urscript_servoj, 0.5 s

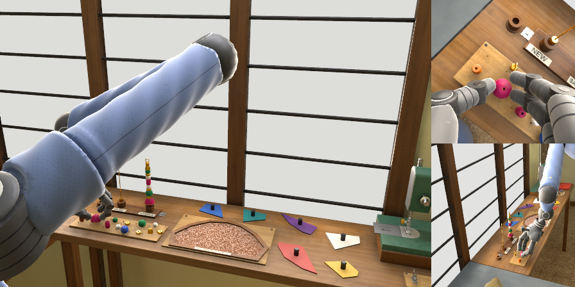R joints 114 25 -119 131 -60 -23 -113, 656 -26 846, 43 13 -89, 53 -84 13, 20, tips 0 -23 177, 15 19 177, -15 21 178. Torso joints 571. Camera -345 -691 1493, 91 24 -33, 25 -97 1
servoj([1.9882, 0.4383, -2.0801, 2.2933, -1.0446, -0.3929, -1.9697])
rq_move(221)
set_thumb([0.000, -0.023, 0.177])
set_index([0.015, 0.019, 0.177])
set_middle([-0.015, 0.021, 0.178])
set_torso([0.571])

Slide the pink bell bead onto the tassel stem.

servoj([2.0134, 0.4382, -2.0670, 2.2982, -1.0608, -0.3627, -1.9398])
rq_move(245)
set_thumb([0.000, -0.020, 0.176])
set_index([0.015, 0.018, 0.177])
set_middle([-0.015, 0.018, 0.178])
set_torso([0.572])
